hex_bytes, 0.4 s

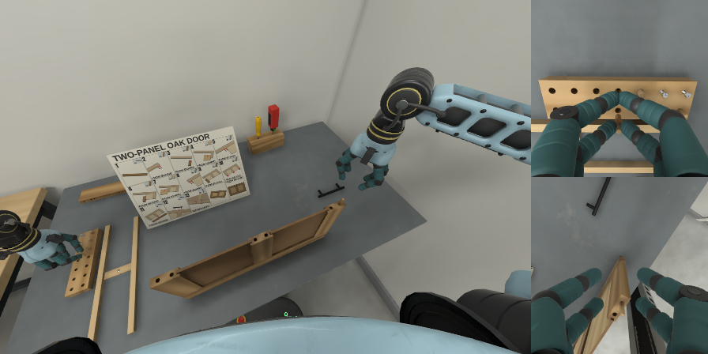R 240 367 297, 0 100 -1, 78 0 -63, 36, tips 19 -26 131, 19 26 131, -19 26 131, -19 -26 131. L -623 602 161, 0 100 0, -38 -1 92, 0, tips 19 6 130, 19 -6 130, -19 -10 131, -19 9 131. Base. Camera 667, 0 78 63, 100 0 0

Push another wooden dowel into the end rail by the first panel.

7FC8027FE800800800AE48008008008008008008008008008008008003C6680610800800800FFF80082E81B8007BA81F8007C081A800849825800800800
